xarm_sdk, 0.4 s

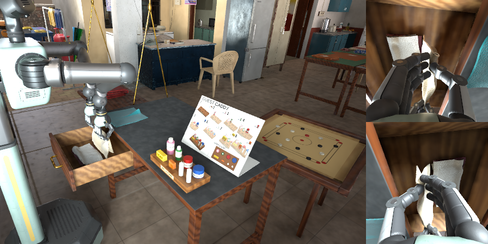R 364 -84 815, 0 -3 -100, -100 0 0, 2, tips 0 -16 143, 23 -5 145, 0 4 148, -23 4 145. L 364 87 816, 1 -1 -100, 100 0 1, 2, tips 0 16 144, 23 -3 145, 0 -4 148, -23 4 145. Base. Camera -61 -1347 1565, 56 70 -45, 79 -61 4
right.set_servo_cartesian([363.6, -84.3, 814.7, -179.9, -1.5, -90.2])
right.set_gripper_position(14)
right.move_thumb(0.0, -16.0, 143.5)
right.move_index(23.0, -4.8, 144.6)
right.move_middle(0.0, 3.7, 148.0)
right.move_ring(-23.0, 4.3, 144.6)
left.set_servo_cartesian([364.4, 87.0, 816.1, 179.5, 0.3, 89.9])
left.set_gripper_position(14)
left.move_thumb(0.0, 15.6, 143.7)
left.move_index(23.0, -3.4, 145.1)
left.move_middle(0.0, -4.2, 148.3)
left.move_ring(-23.0, 4.0, 144.5)
base.move(0.0, 0.0, 0.0)

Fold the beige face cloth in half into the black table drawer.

right.set_servo_cartesian([377.8, -83.8, 828.2, -179.9, -1.5, -90.2])
right.set_gripper_position(0)
right.move_thumb(0.0, -11.3, 141.7)
right.move_middle(0.0, -5.5, 143.9)
right.move_ring(-23.0, 3.8, 144.7)
left.set_servo_cartesian([378.5, 86.9, 828.8, 179.6, 0.3, 90.0])
left.set_gripper_position(0)
left.move_thumb(0.0, 10.5, 141.8)
left.move_index(23.0, -3.3, 145.1)
left.move_middle(0.0, 4.1, 144.4)
left.move_ring(-23.0, 3.7, 144.5)
base.move(0.0, -0.2, 0.0)
